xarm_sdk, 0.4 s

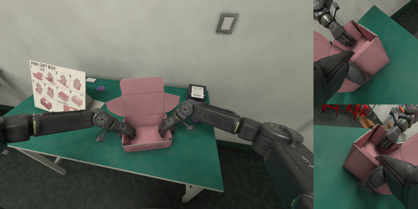R 480 -55 25, 2 -7 -100, -12 99 -7, 37, tips 13 19 104, 22 68 106, 0 69 110, -15 67 105, -25 77 91. L 455 156 20, 3 6 -100, -12 99 6, 21, tips 13 -26 104, 16 -59 105, 3 -59 106, -10 -66 101, -24 -56 92. Base. Camera 130 2 603, 70 0 -71, 0 -100 0
right.set_servo_cartesian([480.2, -55.4, 25.0, -175.8, 0.3, -172.8])
right.set_gripper_position(390)
right.move_thumb(12.7, 18.7, 104.4)
right.move_index(21.7, 68.1, 106.5)
right.move_middle(-0.1, 68.6, 109.6)
right.move_ring(-15.2, 67.3, 105.5)
right.move_little(-25.2, 76.5, 91.2)
left.set_servo_cartesian([455.3, 156.5, 20.3, 176.7, 2.2, -173.4])
left.set_gripper_position(218)
left.move_thumb(13.5, -25.8, 103.9)
left.move_index(15.7, -59.0, 105.2)
left.move_middle(3.3, -59.1, 106.2)
left.move_ring(-10.4, -65.7, 101.4)
left.move_little(-24.4, -55.7, 91.9)
base.move(0.0, 0.0, 0.0)

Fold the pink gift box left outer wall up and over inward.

right.set_servo_cartesian([481.3, -58.0, 28.9, -174.3, 0.1, -173.3])
right.set_gripper_position(349)
right.move_thumb(12.8, 18.6, 104.4)
right.move_index(21.7, 66.7, 106.4)
right.move_middle(1.1, 63.6, 109.6)
right.move_ring(-16.2, 65.2, 104.0)
right.move_little(-23.6, 76.8, 91.4)
left.set_servo_cartesian([454.0, 157.4, 10.4, 175.8, 0.1, -172.6])
left.set_gripper_position(58)
left.move_thumb(17.6, -58.3, 85.8)
left.move_index(16.8, -35.4, 96.6)
left.move_middle(3.6, -41.6, 99.5)
left.move_ring(-10.4, -59.0, 101.3)
left.move_little(-23.2, -51.2, 91.3)
base.move(0.0, 0.2, 0.0)
